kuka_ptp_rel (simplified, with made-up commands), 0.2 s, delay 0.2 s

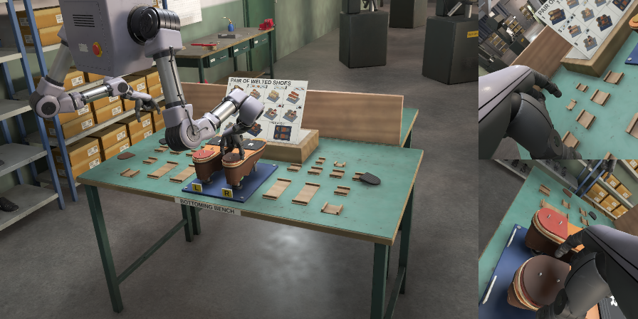R joints -15 20 118 56 -92 -75, 295 -242 154, 1 0 -100, 4 100 0, 53, tips 15 1 124, 25 94 125, 5 43 69, -12 41 61, -27 38 55. L joints -38 15 135 10 -50 0, 306 290 220, 16 0 -99, -97 19 -15, 57, tips 15 3 124, 25 -95 125, 5 -43 74, -11 -40 66, -27 -38 60. Torso joints 662. Base. Camera -866 -1380 837, 66 63 -40, 67 -74 -7

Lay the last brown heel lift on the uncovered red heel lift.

R: PTP_REL {A1 0.07, A2 0.58, A3 1.42, A4 0.56, A5 -0.62, A6 1.37}
R: GRIP(55.5)
R: SET_ring({ring_x 0.2, ring_y 0.0, ring_z 1.0})
R: SET_little({little_x 0.1, little_y 0.1, little_z 0.9})
L: PTP_REL {A1 0.03, A2 -0.06, A3 -0.01, A4 0.01, A5 -0.02, A6 -0.06}
L: GRIP(57.3)
